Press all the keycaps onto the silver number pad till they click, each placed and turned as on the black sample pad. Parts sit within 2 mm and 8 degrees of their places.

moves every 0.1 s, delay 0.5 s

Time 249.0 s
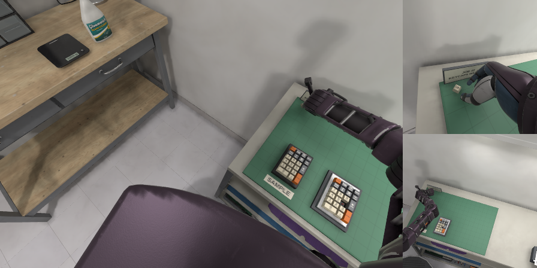C562 R605636354495588547600501509012t513522605i513557605m505536562r492534555l482533550e595571270

hold
hold
hold
hold
R499499499
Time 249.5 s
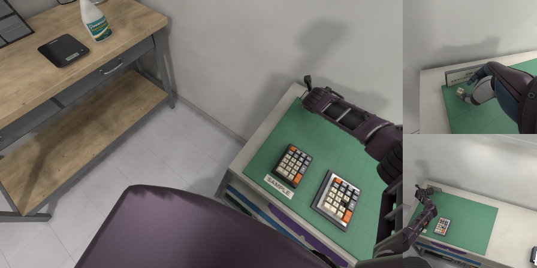C562 R606636356496588548600500508012t513522605i513557605m505536562r492534555l482533550e593572272

hold
hold
hold
R500508505
R500516510
R500517510
R499510507
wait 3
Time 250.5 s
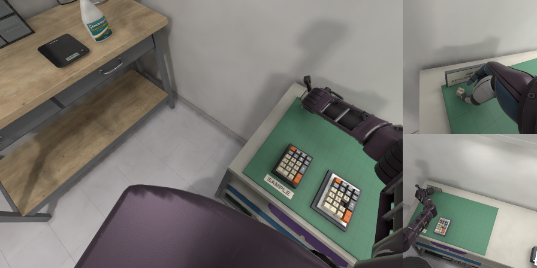C562 R606638357496588548600500508012t513522605i513557605m505536562r492534555l482533550e593572272

Rt500505500i500495500
R499500500
Rt500505500i500495500
R498500500t500505500i500494500
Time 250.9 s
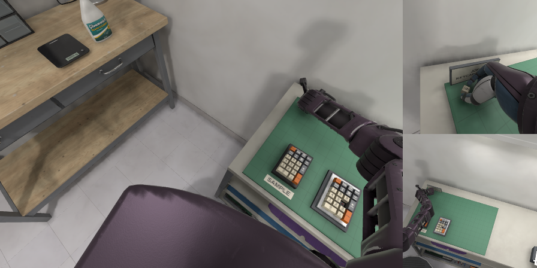C562 R606642359496588548600500508012t513522605i513557605m505536562r492534555l482533550e588576275

Rt500501500i500498500
Rt500505498i501494498m500500499r500500499l500500499
Rt500506498m500500497r500500497l500500498
Rt500508498i501492498
Rt501508498m500500497l500500498
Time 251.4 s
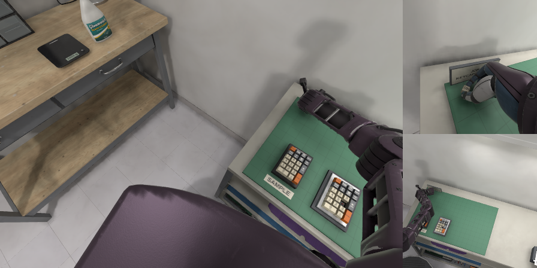C562 R606642359496588548600500508005t513527605i513553606m505536562r492534555l482533550e588576275

Rm500500497r500500498l500500498
hold
hold
R500490495m500500498r500501499l500501499
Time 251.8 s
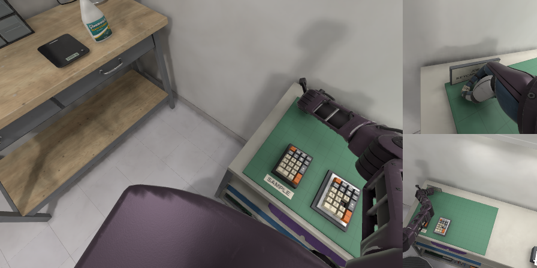C562 R606642360496588548600500508004t513527605i513551605m505537561r492534554l482533549e588576275

R500482489
R501482482500494500500
R500490476500486500500r500501499l500500499e529487471
R502495466500475500500e536483456
R502495455500466500500
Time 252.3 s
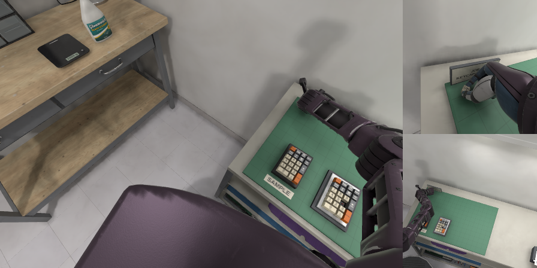C562 R606642360496588548600500508003t513528605i513551606m506537557r492533551l482533546e588576275

R502495446500461500500
R501494444500460500500
R500494445500459501500
R499495448499459501500
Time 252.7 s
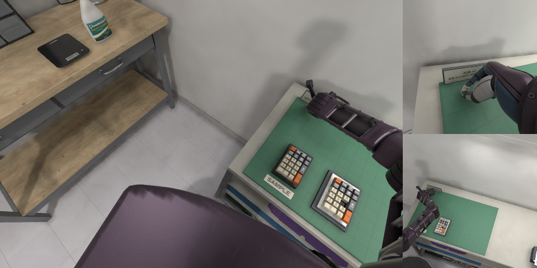C562 R606637352491588547598500519003t513528605i513551606m506537556r492535550l482534545e596572268

R499495453500464501500
R502494460501469500500e504460497
R502494462501471500500e502471496
R501495457499467500500e502486489
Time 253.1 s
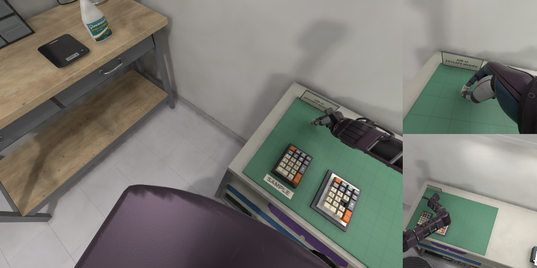C562 R607635333470588537577499564003t513528605i513551606m506537556r492535550l482534545e609565246

R500496450498463500500e503497481
R500498446498460500500
R500498446499459500500
R499500447499459500500
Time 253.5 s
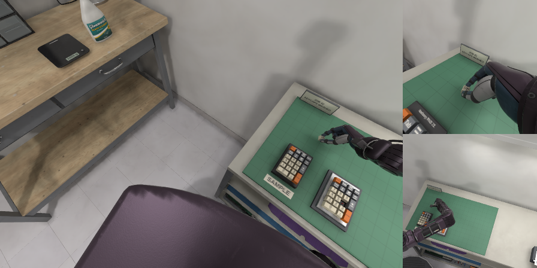C562 R607633315457588521541498591003t513528605i513551606m506537556r492535550l482534545e614551236

R499500447499459500500
R499500447499459500500
R499500450499461500500
R499501459499468500500
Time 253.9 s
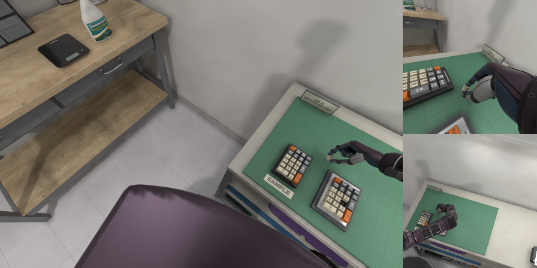C562 R607632296452588498494499600003t513528605i513551606m506537556r492535550l482534545e614548231

R500502471499478500500
R500501485499488500500
R500500494499495500500
hold
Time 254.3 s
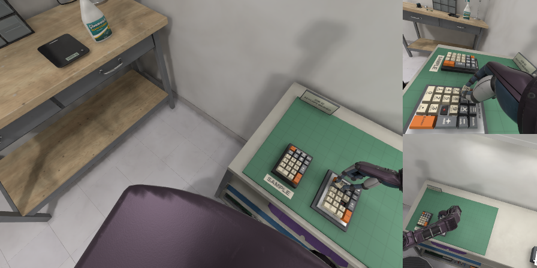C562 R607632275460588474444499583003t513528605i513551606m506537556r492535550l482534545e614549228

hold
hold
hold
hold
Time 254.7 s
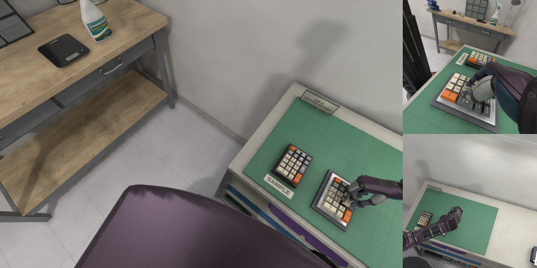C562 R607632265468588464425499566003t513528605i513551606m506537556r492535550l482534545e615550228

R498501500500498500500
R498503501500497499500e499505500
R498503501e500506499
R499502500t500505499i501494498e500506497
R499502499t500502500i500498500e500505498
Rt500499500i500501500e500504498
Rt500497500i499504500
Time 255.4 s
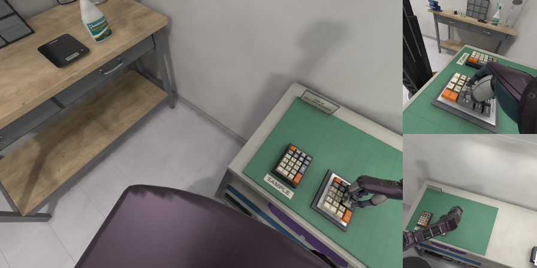C562 R607633264468588463424500565003t513528605i513551606m506537556r492535550l482534545e614550228

Rt500495500i499505500
Rt500494499i500506499m500500502r500500502l500499502
Rt500494499i500505499m500501503r500500503l500499503
Ri500504499m500500503
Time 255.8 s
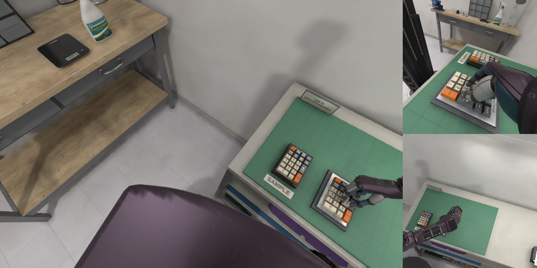C562 R607634265470588463422500563004t513527605i513551606m506537556r492535550l482534545e614552228

Rt500500501i500501500m500501503l501500503
Ri500499500m500500502r500500502
Rt500502500m500500502
Ri500498500l500500501
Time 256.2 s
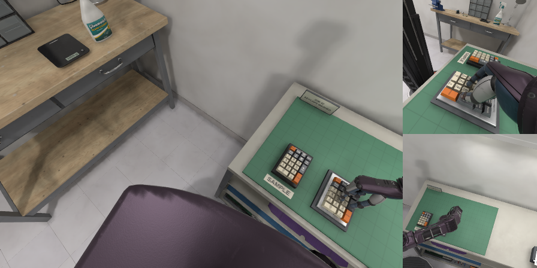C562 R607634265470588463422500563010t513524605i512555606m506537556r492535550l482534545e615552227

R498499500502500499500t500502499m500500502r500499501
R498496500505500496500t500501500e500499483
R498494498509500492500e500499470
R498495497513500489500e498500460
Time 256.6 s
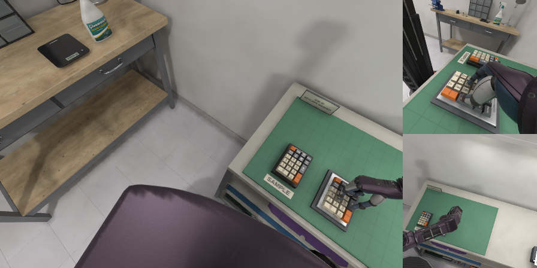C562 R607634265470588463422500563015t513520604i513559605m506537559r492535553l482533549e614552227

R498496496516500488500r500500501e496501458
R498497497517500487500e494502459
R499498498516500486500
R498499498514500484500
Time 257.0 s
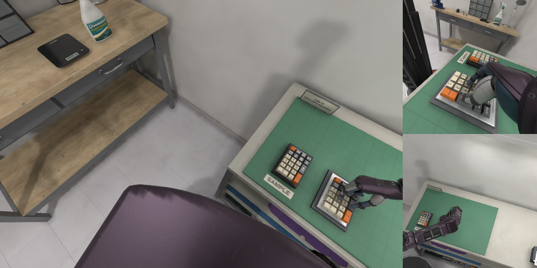C562 R607633265473590466422500563012t513522604i513557605m506537562r492534555l482533550e615552225

R501499496509500485500
R506498492501499487500
R508499492497500491500
R505501496
